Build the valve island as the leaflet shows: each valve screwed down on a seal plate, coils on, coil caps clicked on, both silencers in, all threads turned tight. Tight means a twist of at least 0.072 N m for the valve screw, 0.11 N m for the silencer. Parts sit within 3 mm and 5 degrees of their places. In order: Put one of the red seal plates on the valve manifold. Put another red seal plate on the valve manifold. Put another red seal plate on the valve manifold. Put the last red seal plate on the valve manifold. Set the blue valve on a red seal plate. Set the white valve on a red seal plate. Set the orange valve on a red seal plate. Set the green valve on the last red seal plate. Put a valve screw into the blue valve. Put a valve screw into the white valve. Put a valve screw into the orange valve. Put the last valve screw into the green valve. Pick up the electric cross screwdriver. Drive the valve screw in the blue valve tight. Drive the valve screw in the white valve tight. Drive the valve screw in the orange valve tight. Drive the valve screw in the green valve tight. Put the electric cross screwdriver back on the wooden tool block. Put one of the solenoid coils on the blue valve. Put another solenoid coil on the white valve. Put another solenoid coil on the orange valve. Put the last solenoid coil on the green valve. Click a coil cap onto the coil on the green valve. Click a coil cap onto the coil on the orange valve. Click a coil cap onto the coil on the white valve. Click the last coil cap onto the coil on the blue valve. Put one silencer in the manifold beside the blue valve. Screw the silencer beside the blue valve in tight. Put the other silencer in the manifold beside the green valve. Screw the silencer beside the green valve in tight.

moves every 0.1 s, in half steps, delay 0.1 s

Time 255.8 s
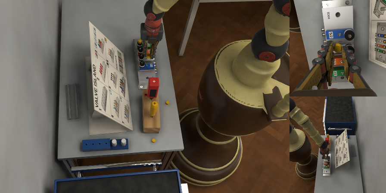C563 R528785452500600499400500494016e583629431

R460498574503494500500
R476514546
R491522518501498502500
R500516500
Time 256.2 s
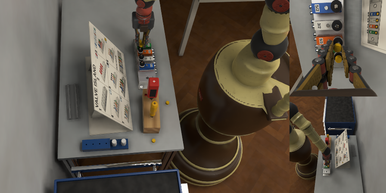C563 R521787465501600500400501490016e577633439

hold
hold
hold
hold
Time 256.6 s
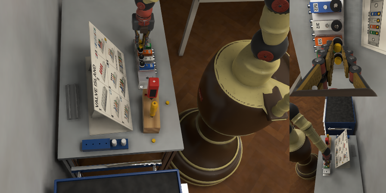C563 R521788465500600500401500490016e577634439

hold
R503496497
hold
hold
hold
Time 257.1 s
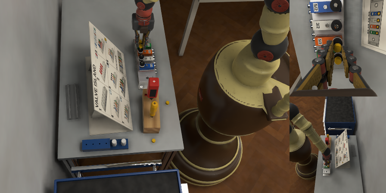C563 R521788465500600500400500490016e577634439

R503502497
R502510496
R502514496
R502512499
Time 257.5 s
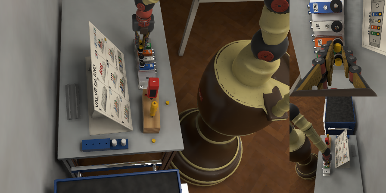C563 R521790465500600500400500490016e576635440

hold
hold
hold
hold
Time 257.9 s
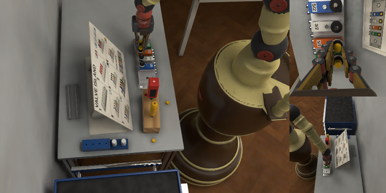C563 R521791465500600500400500490016e575636440

R502504499
R502510499
R503514497
R503514497
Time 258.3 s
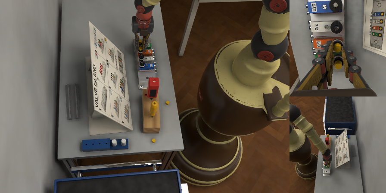C563 R521792465500600500401500490016e574636441

R503516497
hold
hold
R503514497
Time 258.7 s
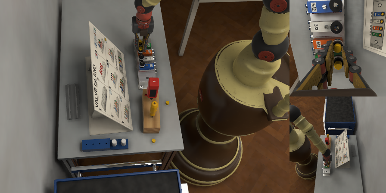C563 R521793465500600500401500490016e574637441

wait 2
R503504497
R503494497
R503492497
hold
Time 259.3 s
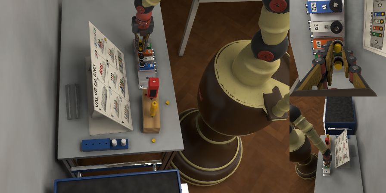C563 R521793465501600500401501490016e574637441

hold
R503494497500500500510
R502496499500500500507
hold
hold
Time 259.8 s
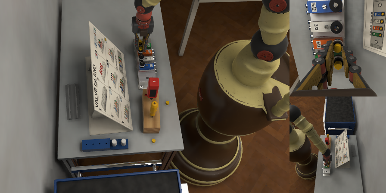C563 R521793465500600500401500490016e575636440

R503498497
hold
hold
hold
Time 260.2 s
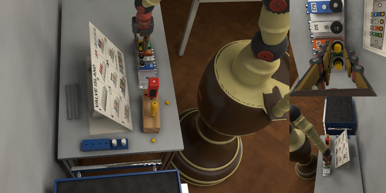C563 R521793465500600500401500490023e574637440

R502478499
R505456496500500500508
R510430484
R519418466
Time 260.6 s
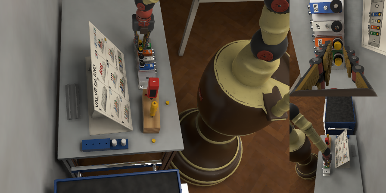C563 R521787464500600500401500490023e577634439

R531424443
R542440422
R547460409
R548474407
